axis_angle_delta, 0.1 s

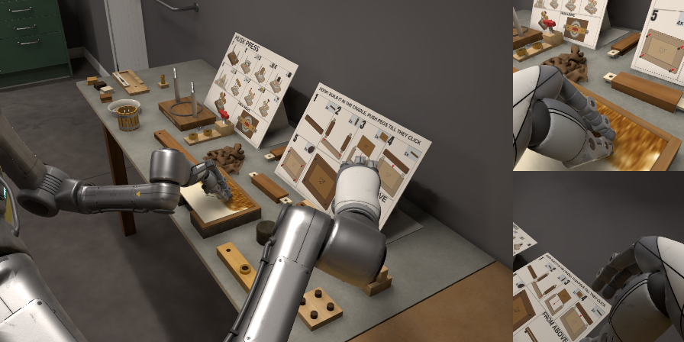R 656 -255 301, 48 52 -71, 49 51 71, 55, tips 13 15 134, 25 87 135, 6 87 135, -11 87 131. L 608 170 59, 46 -20 -87, -49 -87 -6, 8, tips 18 -45 135, 26 -56 136, 6 -81 136, -11 -43 72. Base. Camera 179 -784 791, 41 74 -53, 88 -48 0

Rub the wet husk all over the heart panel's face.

right position: 0.0 0.0 0.0; gripper: 5.5; thumb: 0.0 0.0 0.0; index: 0.0 0.1 0.0; middle: 0.0 -0.1 0.0; ring: 0.0 0.0 0.0
left position: 0.0 0.0 0.0; rotation: 0.82 0.57 -0.01 0.1; gripper: 0.3; thumb: 0.0 -0.1 0.0; index: 0.0 0.1 -0.1; middle: 0.0 0.6 0.0; ring: 0.0 0.0 0.0
base: 0.0 0.0 0.0
